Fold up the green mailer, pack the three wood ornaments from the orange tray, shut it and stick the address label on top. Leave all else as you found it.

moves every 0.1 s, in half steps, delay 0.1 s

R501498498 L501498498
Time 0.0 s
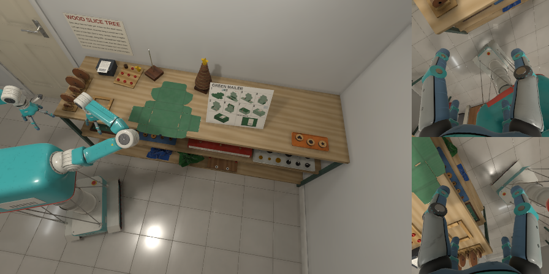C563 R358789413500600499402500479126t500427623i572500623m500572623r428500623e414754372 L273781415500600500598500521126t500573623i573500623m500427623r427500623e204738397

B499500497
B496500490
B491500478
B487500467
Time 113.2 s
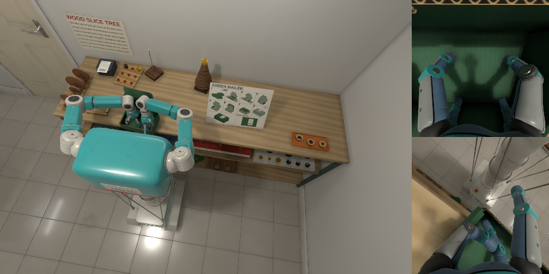C563 R422831425510591459403519518000t500522586i573500623m500513625r424500622e483778419 L392842452500600501415500448111t500562623i564500623m500438623r439500623e323776435

Lm500501500
Li490500502r505500502
L490532497t500498501i489500502
Rr502500501 Lt500497501i488500502
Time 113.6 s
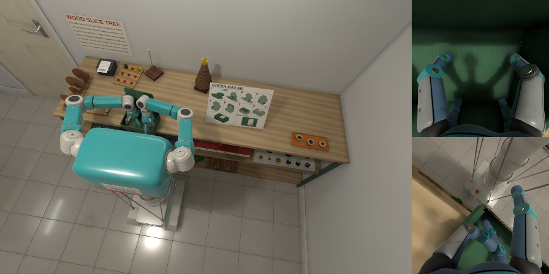C563 R423831425511590459404520519000t500522586i573500623m500513625r425500623e484777419 L392842452500600501415500448114t500565623i565500623m500438623r438500623e323776435

Rr503500501 Lt500496501i487500502
Lt500495501
Rr503500502 Lt500494501i487500502
Lt500493501
R509498500505504498500 Lr508500502
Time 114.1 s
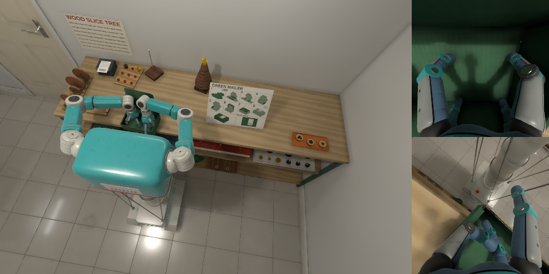C563 R423831425511591459404520519000t500522586i573500623m500512625r426500624e484777419 L392842452500600501415500448113t500565623i561500622m500438623r437500623e323776435

R512500499509506500500r503500501 Lt500492502i490500503r508500503
R513506500511506497500
R513510500511504492500
R512512499511504492500 Lt500493501r508500502
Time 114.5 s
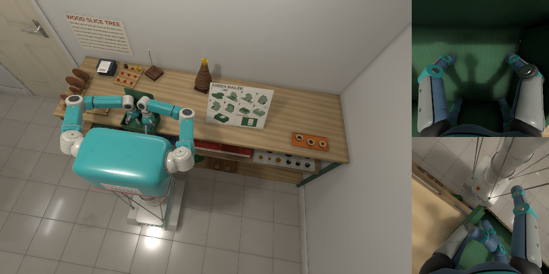C563 R423832425510593466403517519000t500522586i573500623m500513625r427500624e486778419 L392842452500600501415500448111t500562623i561500623m500438623r438500624e323776435

R512514502511504492500
R512516502508506493500 Li491500503
R511516501506506494500t500501499
R511518501506506494500t500501496
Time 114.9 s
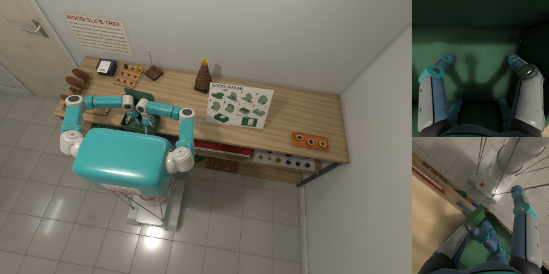C563 R423834425512596473403518519000t500523585i573500623m500512625r429500625e487777419 L392842453500600501415501448110t500562623i561500624m500438623r438500623e323776435

R511520501t500500494 Li491500502
R512520499502506496500
Rt500499495 Lr508500501
Rt500499496 Li492500502
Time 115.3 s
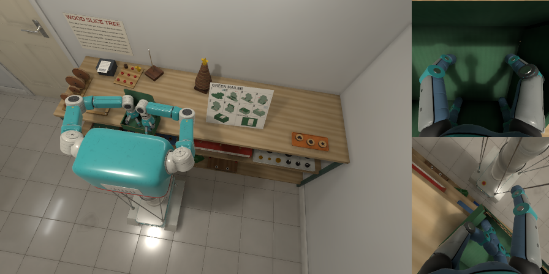C563 R423834425512596475403518519000t500522580i573500623m500511625r430500625e487777419 L392842452500600501415501448110t500562623i561500624m500438623r438500623e323776435

R511518501
Lr509500502
L492534494
hold
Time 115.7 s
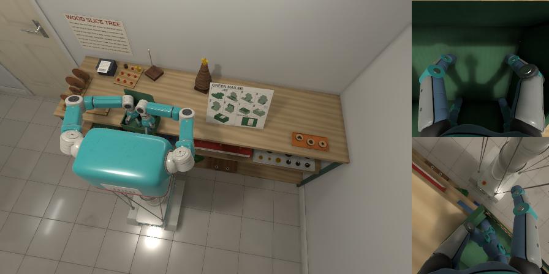C563 R423835425513596475404518520000t500521578i573500623m500509624r430500625e487777419 L392842453500600500415500447110t500562623i561500624m500439623r438500623e323776435

Lr508500502
Li492500501
hold
Lm500499500
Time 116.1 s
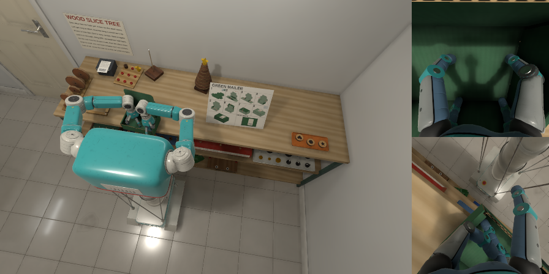C563 R423835425513596475404518520000t500521577i573500623m500509624r430500625e487777419 L392842452500600501415500447109t500562623i561500623m500439623r438500623e323776435

R507510504496508498500
R498500508492508502500e500498500 Li492500502
R493484512491508509500t500502510
R491466513495506513500t500502512
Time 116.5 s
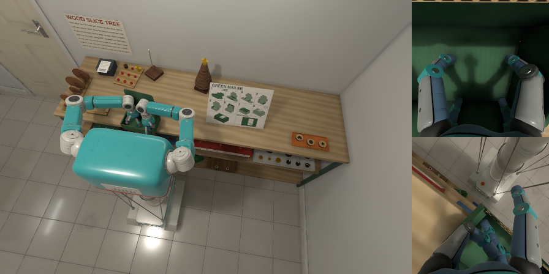C563 R423832426508595471403515522000t500522581i573500623m500510625r430500625e487777419 L392842452500600501415500447110t500562623i561500623m500439623r438500623e323776435

R495444509503502515500t500502508
R503430506512500516500t500501503
R507450504510500512500t500500501 Li493500502
R501482503503500504500
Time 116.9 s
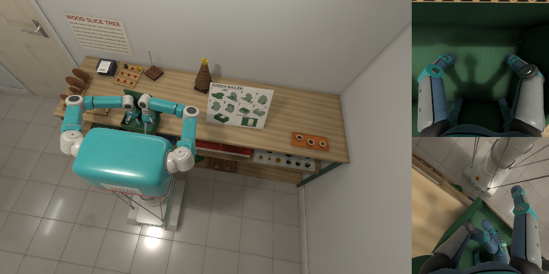C563 R423822427499597476403504523000t500523584i573500623m500512625r429500625e493772420 L392842452500600501415500447110t500561623i561500623m500439623r438500623e323776435

hold
hold
hold
R500490500502500501500
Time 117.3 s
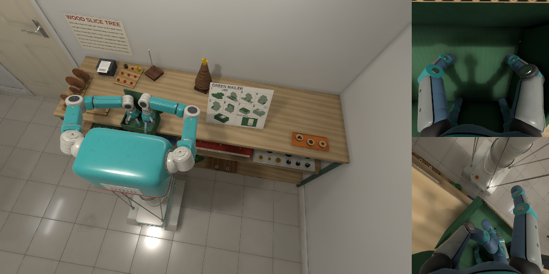C563 R423822427499597476403504522000t500523584i573500623m500512625r429500625e493772420 L392842452500600501415500447110t500561623i561500623m500439623r438500623e323776435

R504482500505500507500 Li493500503
R526474502514502521500 Lr508500503
R548470503521502534500
R567476502526502545500 Lm500498500r507500503
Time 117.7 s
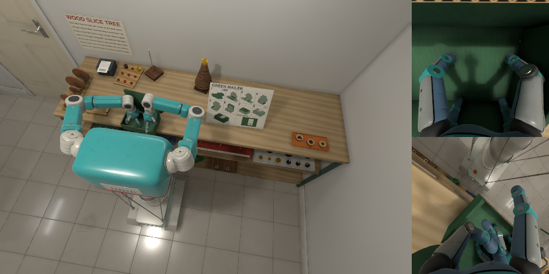C563 R428817427484598486403488523000t500523584i573500623m500512625r429500625e506773418 L392842452500600501415500447109t500561623i561500624m500439623r439500623e323776435

R572486502527504551500 Lt500495501r507500502
R570490505523504551500 Lt500496501
R562492508518504551500 Li494500502
R550494517508504554500
